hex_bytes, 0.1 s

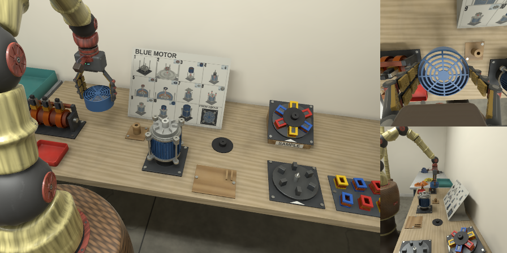R -322 633 878, 0 100 1, 98 0 -18, 105. Base. Camera 1614, 3 66 75, 100 -4 0

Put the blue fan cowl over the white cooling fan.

7D08AD7247F07F97E2480800800800
